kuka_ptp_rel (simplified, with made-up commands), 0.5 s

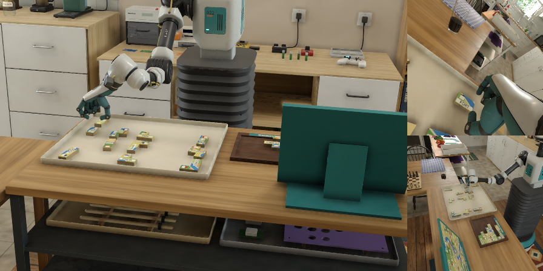R joints 48 1 62 -37 -101 80, 591 -351 51, -1 1 -100, 0 -100 -1, 23, tips 16 20 106, 17 73 108, 6 44 74, -10 40 66, -21 39 59. Torso joints 282. Base. Camera 2381 315 708, -93 -14 -35, -17 99 3

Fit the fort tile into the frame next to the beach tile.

PTP_REL {A1 -2.51, A2 0.79, A3 -1.87, A4 0.77, A5 3.66, A6 2.95}
GRIP(23.6)
